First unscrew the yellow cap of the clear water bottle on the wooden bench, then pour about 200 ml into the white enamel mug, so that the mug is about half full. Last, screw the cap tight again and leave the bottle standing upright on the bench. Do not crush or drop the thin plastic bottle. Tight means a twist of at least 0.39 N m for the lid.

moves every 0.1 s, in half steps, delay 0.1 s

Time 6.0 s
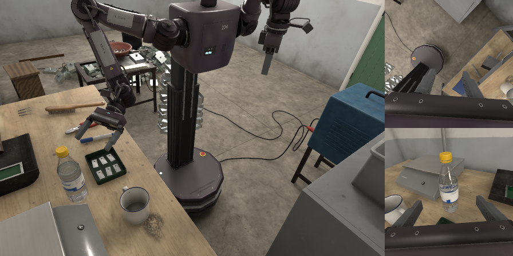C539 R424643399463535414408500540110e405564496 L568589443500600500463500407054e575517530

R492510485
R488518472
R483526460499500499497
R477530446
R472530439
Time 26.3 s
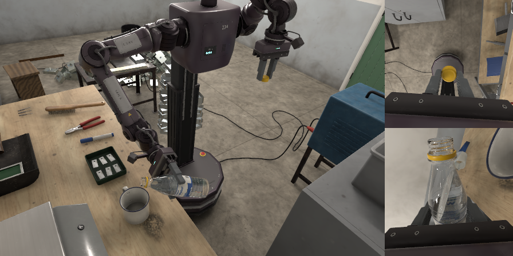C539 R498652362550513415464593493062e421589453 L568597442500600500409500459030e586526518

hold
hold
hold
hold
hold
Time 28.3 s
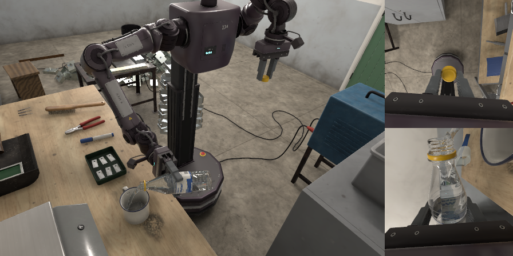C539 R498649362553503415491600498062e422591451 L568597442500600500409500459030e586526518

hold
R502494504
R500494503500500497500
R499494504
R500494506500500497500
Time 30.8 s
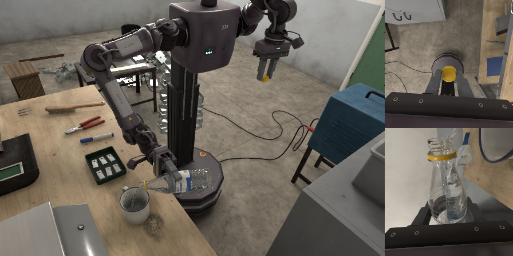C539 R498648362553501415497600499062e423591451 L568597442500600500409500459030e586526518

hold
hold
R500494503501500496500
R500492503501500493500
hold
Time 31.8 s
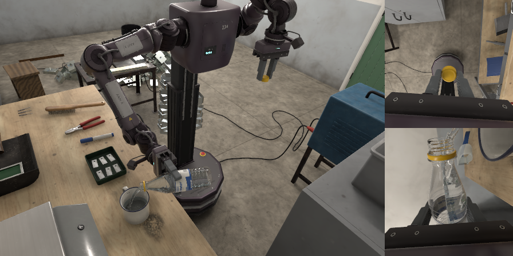C539 R498648362553499415501600500062e423591451 L568597442500600500409500459030e586526518

R499498504499500504500
R499502504498500511500
R500506503495500520500
R500510503494500527500
R500512503494500533500
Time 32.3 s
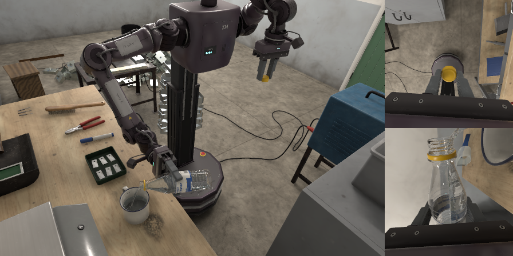C539 R498649362553503415490599498062e422591451 L568597442500600500409500459030e586526518

R497510503491500536500
R497504503491500536500
R497498503493500534500
R497490503493500534500
R496488504493500534500
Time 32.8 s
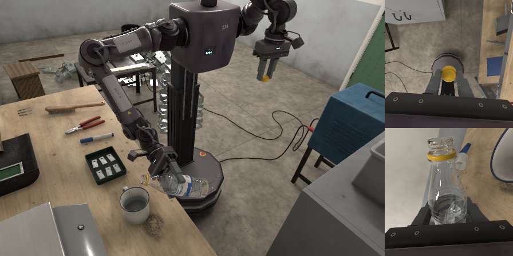C539 R497651362549516414454588490062e419588455 L568597442500600500409500459030e586526518

R499482504493500534500
R500478503493500534500
R504476504493500534500
R507472504493500534500
R509472505493500534500
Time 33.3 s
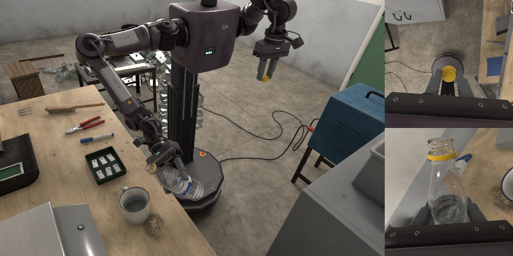C539 R497647362542525413429569485062e416586458 L568597442500600500409500459030e586526518

R510474510493498534500
R522476523493496529500
R538478538492494523500
R556480557494490519500
R569482572492486514500
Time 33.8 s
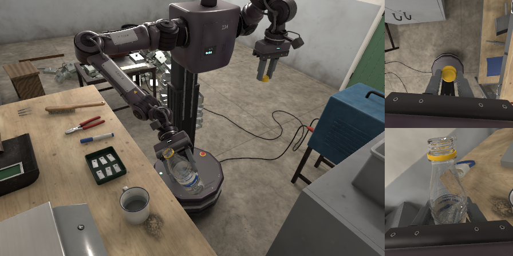C539 R506640370538530413413543477062e415585460 L568597442500600500409500459030e586526518

R575484581492486512500
R577484582493486513500
R576484579493484513500
R576486579493484510500
R576484579493484510500
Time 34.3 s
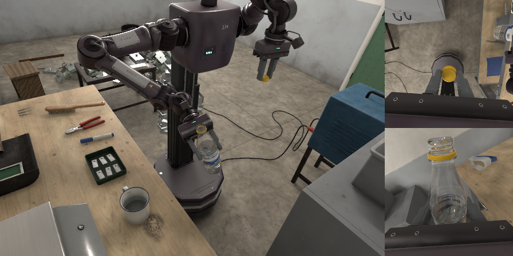C539 R525637389546530416412531463062e418587455 L568597442500600500409500459030e586526518

R577484582493486513500e545516454
R575484581493486513500e553520446
R578484581492484512500e566526447
R577488582493484513500e580532440
R575486581492486512500e605530440
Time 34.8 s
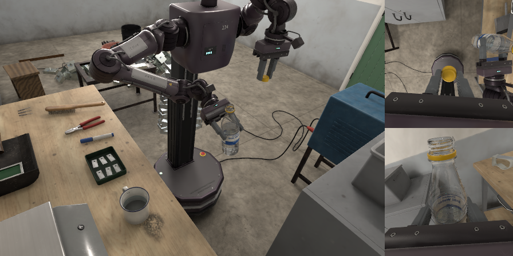C539 R548633413555531422416516448062e437594440 L568597442500600500409500459030e586527518

R568486574493486510500e618524440
R562486568495488509500e638504448
R556490563496490507500e653460456
R540494545496492507500e632406470
R524492527496496504500e594402489
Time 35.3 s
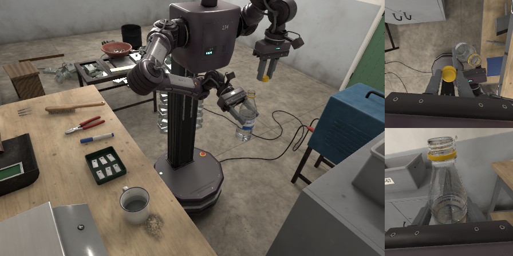C539 R564631429561533428422506438062e474586427 L568597442500600500409500459030e586526518

R516492523497498503500e561436499 Le494506500
R517494529497498503500e537466501
R518492530497496503500e524488503
R520494532497496506500e518502501
R524496533497496506500e511512500
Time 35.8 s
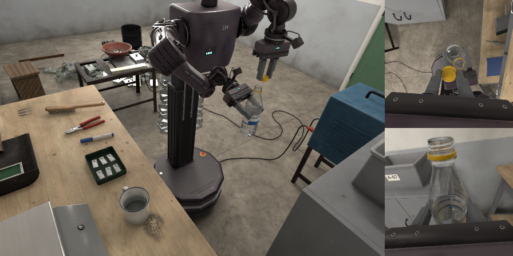C539 R569630435561534429424502435062e486574428 L568597442500600500409500459030e585526518

R521496530497496503500e503516497
R511496521e496516496
R500498511500498500500e493516496
R497498506e494516497
Re496514496
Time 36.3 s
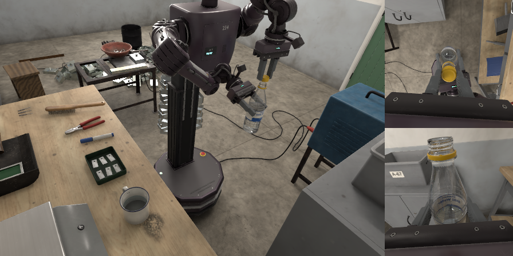C539 R572629438562534430425500434062e487575428 L568597442500600500409500459030e585527519

hold
L502502504
L502512504
L500516506
hold
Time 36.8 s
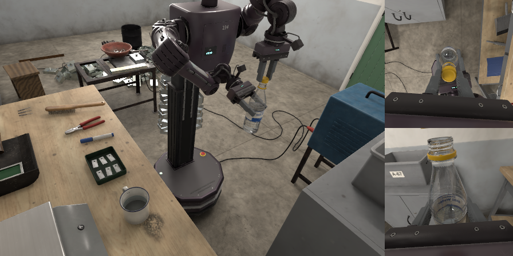C539 R572629438562534430425500434062e487575428 L568599442500600500409500459030e587527518

hold
hold
hold
L502500504
L502502504
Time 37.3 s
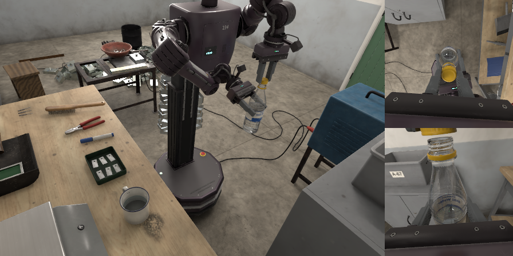C539 R572629438562534430425500434062e487575428 L568599442500600500409500459030e587527518

L502508504
L500512503
L500512503
L502510504
L500506506
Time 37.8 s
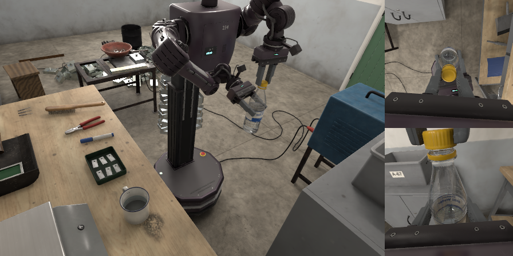C539 R572629438562534430425500434062e487575428 L568602442500600500409500459030e588528517

hold
hold
L500504506500542500500
L500504506500584500500
L499504504500600500500e482484513
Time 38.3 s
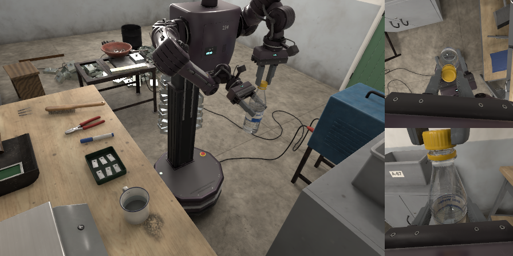C539 R572629438562534430425500434062e487575428 L568602442500600500401500488030e588527519

L500504506500600500500
L500504506500600500500
L499504504500602500500
L499504504500602500500
L499504504500600500500e476488511
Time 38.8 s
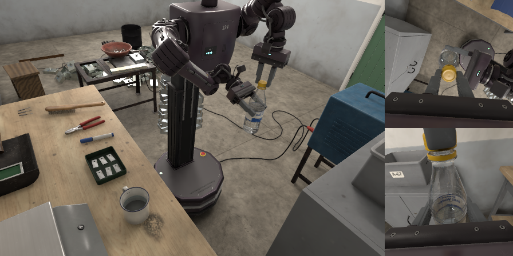C539 R572629438562534430425501434062e487575428 L568602442500600500433500574030e583523523

L497504506500600500500e483492506
L499504507500602500500e494500497
L499504507500600500500e500504494
L500506506500600500500e500506492
L499506504500600500500e498504493
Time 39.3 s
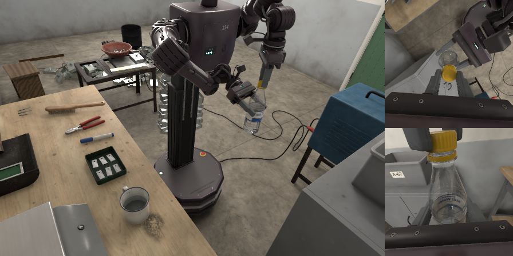C539 R572629438563534430425500434062e487574428 L568602442500600499512501599030e581521525

L499504504500602500500e498504493
L499504507501602499500e500506492
L499504507500600500500e503506491
L500504506501600501500e503504491
L502504507501600501500e498504493
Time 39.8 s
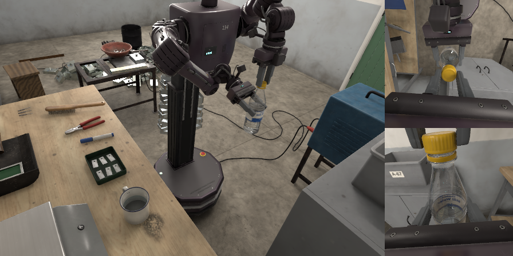C539 R572629438562534430425500434062e487575428 L568602442500600499588500547030e581521525

L500506506500600500500e500504494
L500504506500600500500e501504493
L500504506500600500500e503504491
L502504507500598500500e501504493
L502504507500584500500
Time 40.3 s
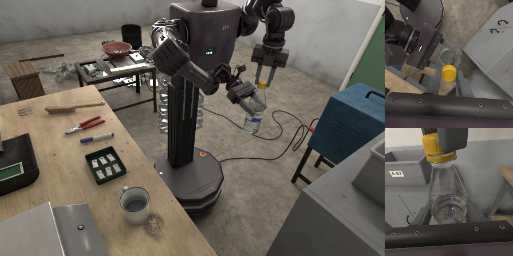C539 R572629438562534430425499434062e487575428 L568603442500600500590500456030e581521525

L503504506500566500500e501504493
L502504504501554501500e508508488
L502504504501550501500
L503504506500548500500e500504494
L502502507500546500500
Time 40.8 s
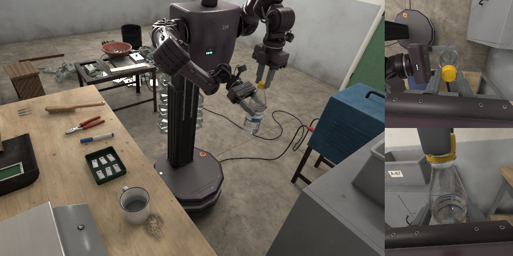C539 R572629438561535429425499434062e488575428 L568603442500600500552500415030e580521525

R499500507 L502502507500536500500e503506494
R497500509501498499497 L502502504500524500500
L503500503500518500500
R499498507 L503500503500518500500
R499498507499496499508 L502498504500518500500e501504493
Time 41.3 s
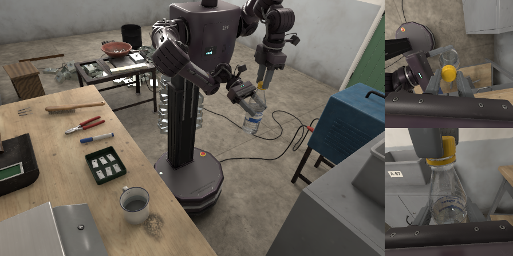C539 R572629438561535429424500435061e487576428 L568603442500600500529500404030e581521525

L502498504499518499500
R499498510500498497508 L503500506500518500500
L503500506500518500500
R499500510501496499500 L502500504500520500500
L502500504500520500500
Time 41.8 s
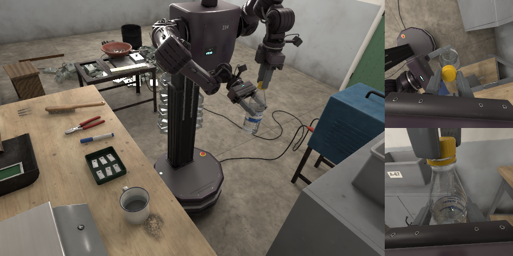C539 R572629438561535428424499435061e488575428 L568603442500600500514500401030e581521525

L500498503500518500500
L502498504500518500500e501504493
L502498504499520499500
L503498506499520499500e501504493
L503500506500520500500
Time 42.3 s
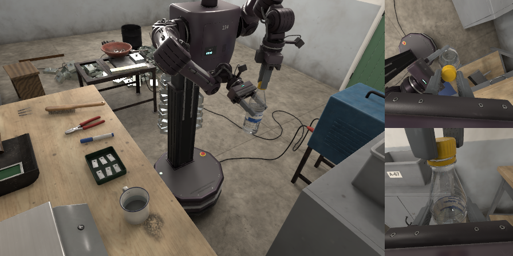C539 R572629438560534428424499435061e488574428 L568603442500600500500500400030e581521525

L502500504500520500500
L502500504500520500500
L502498504500520500500
hold
R499498507500500500500 L502498504500496500500
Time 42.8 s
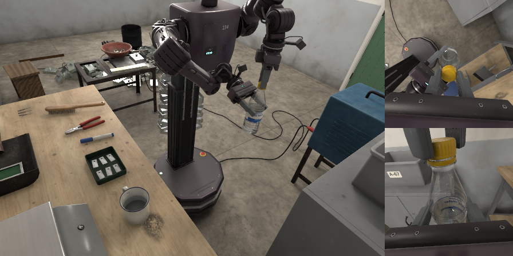C539 R572629438560535428424499435061e488574428 L568603442499600500488500401030e581521525

hold
hold
hold
R499498504
L502498504499498499525
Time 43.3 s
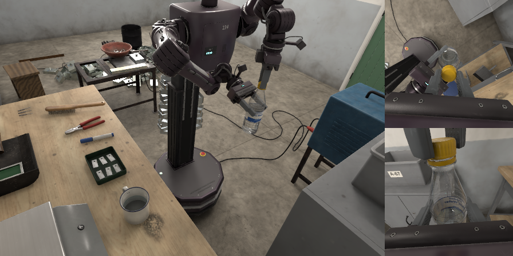C539 R572629438561535429424499435061e487575428 L568603442499600500490500401030e581521525

hold
hold
hold
hold
hold
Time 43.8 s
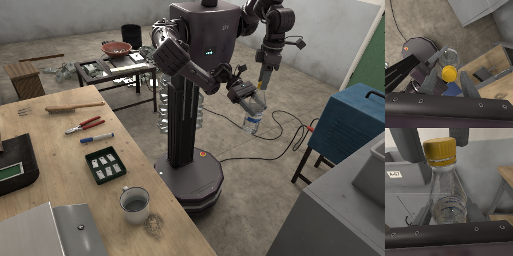C539 R572629438560535428424499435061e488575428 L568603442500600500490500400053e581521525

hold
hold
L500496503499500501505
L500486503
R499498504 L500472506500500500511
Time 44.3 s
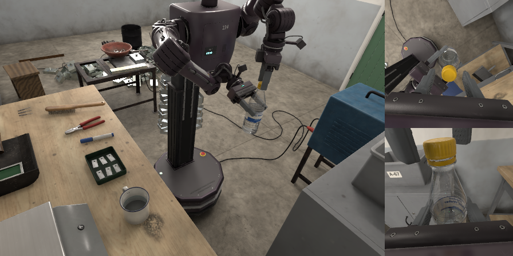C539 R572629438560535428424499435061e488575428 L568603442499600500490499400055e581521525

R493498499 L500454506
R481498491499504499500e467508494 L499442504
R467498477499508499500e443508494 L499438504
R452498464500510500500e419518496 L499444504
R436500449500512500500e402524499 L499460504
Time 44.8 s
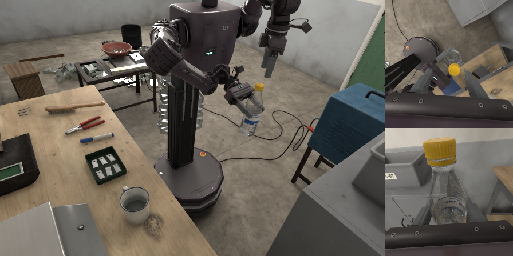C539 R567629433558534426421499438061e481575427 L568589442499600500490499400066e576519528

R427500438500514500500e391540508 L500476503
R425498436500516500500e371572525 L500490503
R425498436499518499500e352586551 L502496504
R423498436499516499500e346570575 Le500506494
R418496438499516499500e369530585
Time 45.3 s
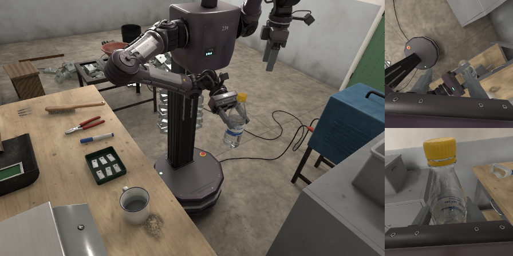C539 R547629414546534418413500451061e448588433 L568585442499600500490500400066e574518529

R414496439500518500500e394490579
R414498442500518500500
R410498447500518500500
R407498447500520500500
R406498448500520500500
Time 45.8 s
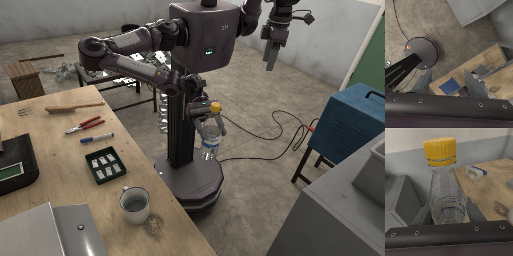C539 R523628396532534412406500466061e420587453 L568585442499600500490500400066e574518529

R405496450499520501500
R405494453499520501500
R402494455500522500500
R401494463500522500500
R398494468500522500500
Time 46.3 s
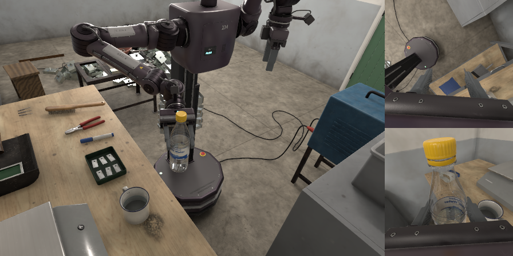C539 R496628382514534407401500486061e411580467 L568585442499600500490500400066e574518529

R397494473500522500500
R394494476500522500500
R394494478499522501500e486494542
R393494480497522500500
R392494487500522500500
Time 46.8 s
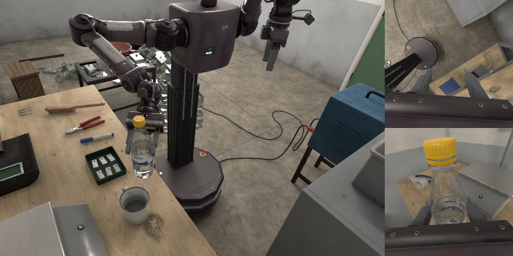C539 R463627373492534406400500509061e405576482 L568585442499600500490500400066e574518529

R392494495500522500500
R391494500500522500500
R393496504500522500500
R391494508499522501500
R396498509499520501500
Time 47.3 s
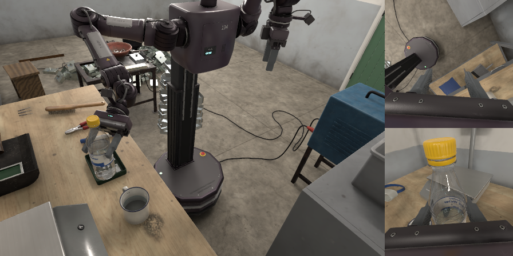C539 R433626372473534410404500529061e404572492 L568585442499600500490500400066e574518529

R408510508500518500500
R425524507500514500500
R446542505500510500500e500504489
R463556501500506500500
R479568499
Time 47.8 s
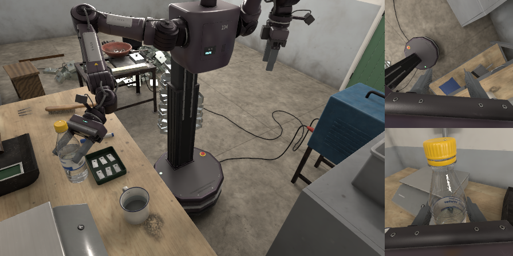C539 R414636372462534414408500540061e404572492 L568585442500600500490500400066e575518529

R489574500
R493566502
R496554502
R497538503
R499524504
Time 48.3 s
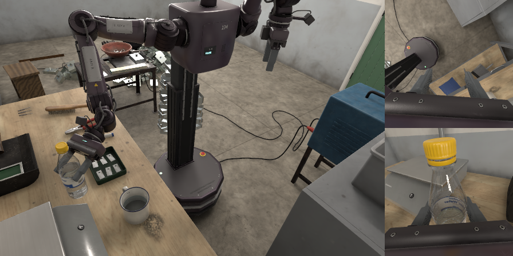C539 R411653371462534414408500540061e406574482 L568585442500600500490500400066e575518529

R500512506
R502510504
hold
hold
hold
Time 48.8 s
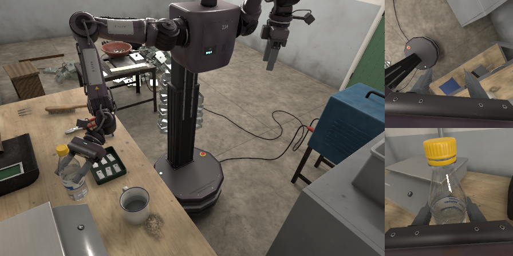C539 R411654371462533414409501540061e406575479 L568585443499600500490500400066e575518529

hold
L499500499
hold
hold
R502510504
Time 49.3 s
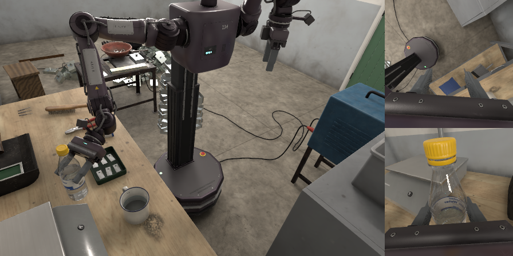C539 R411654371462533414409501540061e406575479 L568585442499600500490500400066e574518528

R499506507
R497504509503500500527
R499502510
hold
L500498506
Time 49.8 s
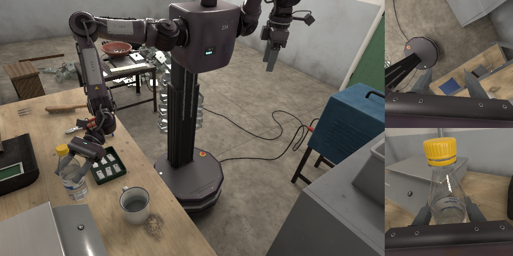C539 R411654371462533414409501540061e406574480 L568585442499600500490500400066e574518529

R499502507
hold
hold
hold
R503496506500500500512
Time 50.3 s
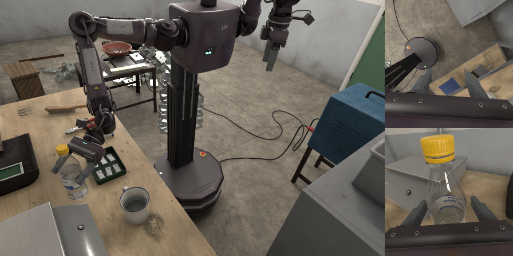C539 R410655372462534414409500541088e406574480 L568585442500600500490500400066e574518529

R506496511
R509494519500500500509
R513492534
R519488545
R525480559
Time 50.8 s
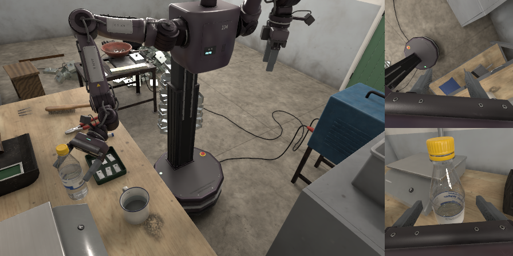C539 R414653378462534414409500541109e406572483 L568585442499600500490500400066e574518529

R529472568
R531464572
R531460570
R526460560e503474535
R520464549e503478532
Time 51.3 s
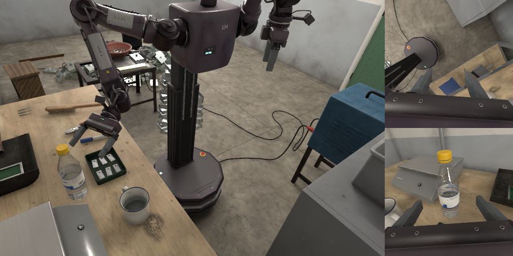C539 R422644396462535414409500541109e406563493 L568585442499600500490500400066e574518529

R515472536e505482521
R511482524e503488511
R505490513e503500506
Re500502500
hold
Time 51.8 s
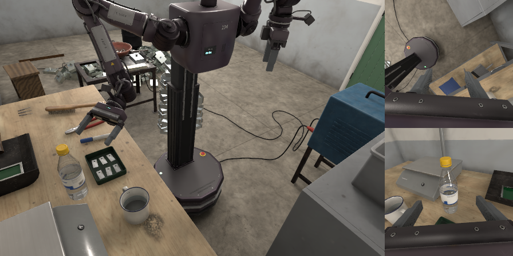C539 R424640402462534414409500541109e406559497 L568585442500600500490500400066e574518528

hold
hold
hold
hold
R502500504
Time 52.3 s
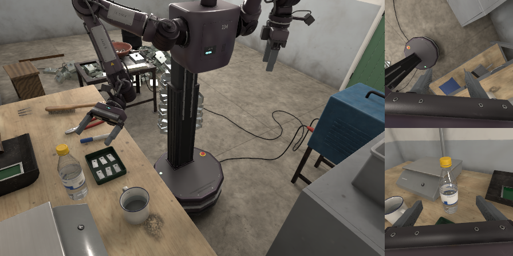C539 R424640402462534414409500541109e406559497 L568585442499600500490500400066e574518528

hold
hold
hold
hold
hold
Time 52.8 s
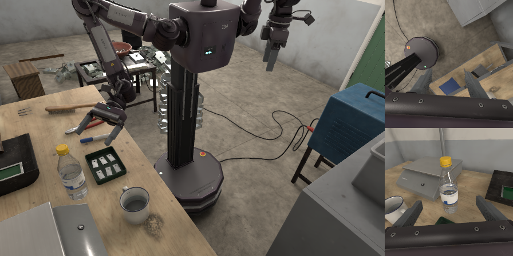C539 R424640402462534414409500541109e406560497 L568585442499600500490500400066e574518529

hold
hold
hold
hold
hold
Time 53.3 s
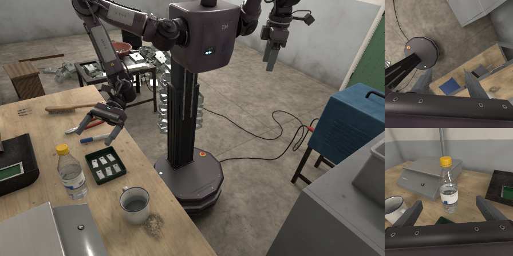C539 R424640402462534414409500541109e406560497 L568585442499600500490500400066e574518529

hold
hold
hold
hold
hold
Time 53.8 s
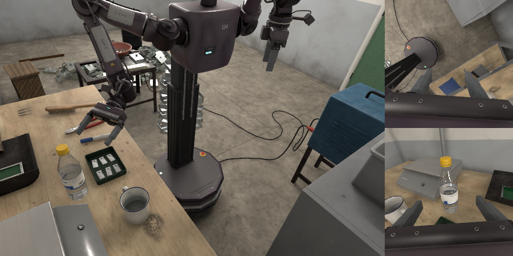C539 R424640402462534414409500541109e406560497 L568585442499600500490500400066e574518529

done
